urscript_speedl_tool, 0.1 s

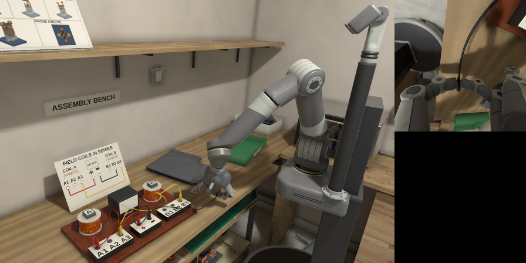R 120 701 1064, 7 93 35, -89 -10 45, 4, tips 0 -18 157, 30 105 172, 0 10 161, -30 102 173. Base. Camera 743, 2 36 93, 100 -5 0

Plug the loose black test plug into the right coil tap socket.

speedl(in_tool([-0.015, 0.005, -0.046, 0.03, 0.08, 0.00]), a=5)
rq_move(255)
set_thumb([0.000, 0.000, 0.000])
set_index([0.000, 0.000, 0.000])
set_middle([0.000, 0.010, 0.011])
set_ring([0.000, -0.017, 0.009])
set_base([0.000, 0.000, 0.00])
